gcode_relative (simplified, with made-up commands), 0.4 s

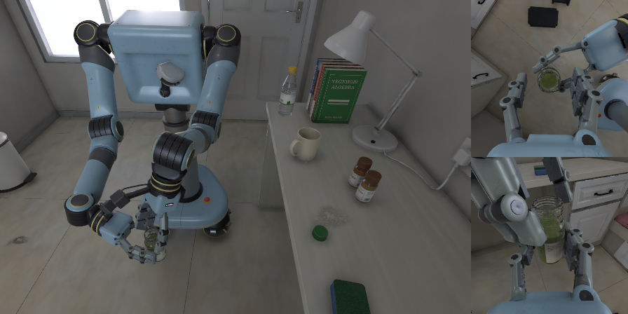R 687 93 0, 34 92 -22, 94 -35 0, 40. L 684 84 52, 24 -30 -92, -79 -61 0, 70. Camera 1018 272 573, -77 1 -64, -1 100 2

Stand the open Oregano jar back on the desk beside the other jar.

T1 G91 G1 X0.0 Y0.0 Z0.0 A0.0 B0.0 C0.0 S31.0
T2 G91 G1 X0.2 Y0.8 Z-0.6 A-0.2 B-0.1 C0.0 S23.8
